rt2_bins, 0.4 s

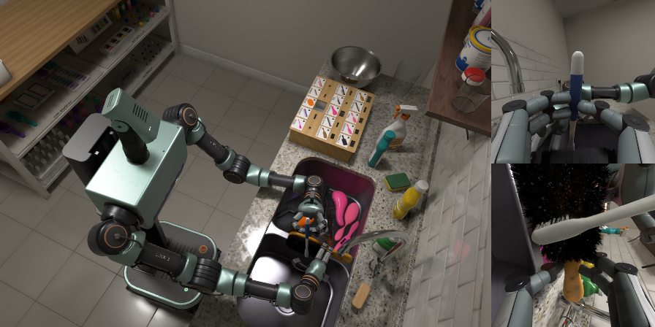R 707 37 989, 22 90 -37, 3 38 93, 21, tips 0 -21 145, 12 19 146, -12 14 146. L 621 34 1091, 7 -96 27, -97 -13 -20, 7, tips 0 14 129, 12 -10 131, -12 -10 131. Base. Camera 528 -468 2193, -15 53 -84, 94 33 4

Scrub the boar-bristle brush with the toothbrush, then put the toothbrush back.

0 127 128 128 128 128 128 242 128 128 128 128 128 128 128 128 128 109 131 133 128 128 128 255 128 128 128 128 128 128 128 128 128 128 128 128
